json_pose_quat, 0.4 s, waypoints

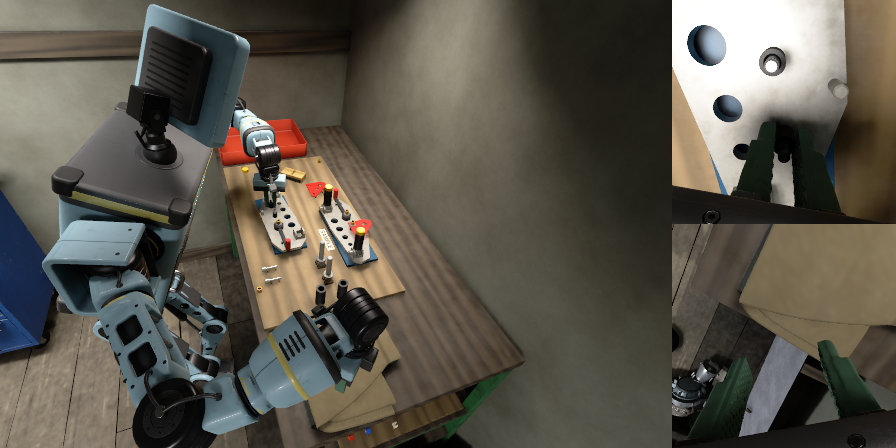R 508 -415 204, 0 0 -100, 52 86 0, 52. L 306 300 66, 0 0 -100, -100 3 0, 15. Base. Camera 401 -733 903, 11 74 -67, 99 -8 9
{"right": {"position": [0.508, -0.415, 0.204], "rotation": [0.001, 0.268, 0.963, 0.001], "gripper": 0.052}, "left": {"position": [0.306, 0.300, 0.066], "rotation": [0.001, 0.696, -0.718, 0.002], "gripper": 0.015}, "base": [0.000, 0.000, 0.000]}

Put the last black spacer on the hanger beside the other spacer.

{"left": {"position": [0.305, 0.301, 0.065], "rotation": [0.000, 0.696, -0.718, -0.002], "gripper": 0.030}}
